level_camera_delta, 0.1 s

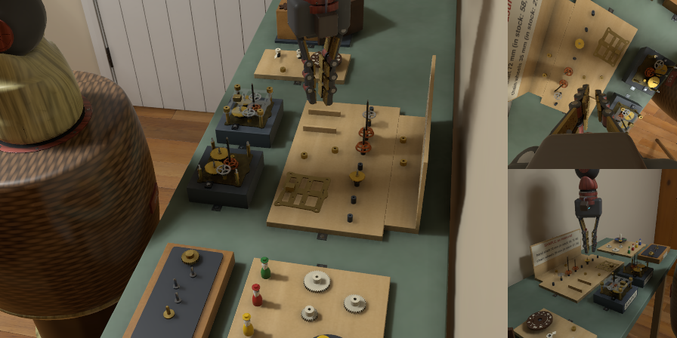R 66 614 930, -1 100 -1, -97 -1 -24, 12. Camera 744, -5 64 76, 100 8 0

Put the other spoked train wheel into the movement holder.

R556500532501482499500
